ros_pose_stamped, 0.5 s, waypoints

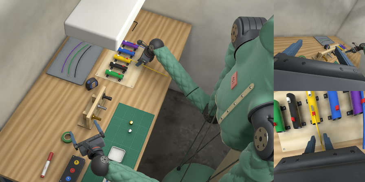R 471 -617 41, 41 -14 -90, -33 -94 0, 28. L 741 -13 254, 44 -89 -11, -88 -45 15, 110. Base. Camera 612 730 1597, -7 -59 -81, -100 -1 9
right_pose: {position: {x: 0.4708, y: -0.6172, z: 0.0413}, orientation: {x: 0.962, y: -0.162, z: 0.218, w: 0.037}}
right_gripper: {position: 0.0278}
left_pose: {position: {x: 0.7411, y: -0.0128, z: 0.2536}, orientation: {x: 0.662, y: -0.342, z: 0.538, w: 0.394}}
left_gripper: {position: 0.1100}
base: {forward: 0.0000, left: 0.0000, turn_left: 0.000}

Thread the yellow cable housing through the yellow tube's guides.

right_pose: {position: {x: 0.4367, y: -0.6034, z: 0.0313}, orientation: {x: 0.957, y: -0.162, z: 0.239, w: 0.039}}
right_gripper: {position: 0.0286}
left_pose: {position: {x: 0.7408, y: -0.0124, z: 0.2534}, orientation: {x: 0.661, y: -0.342, z: 0.539, w: 0.394}}
base: {forward: 0.0006, left: 0.0004, turn_left: 0.000}
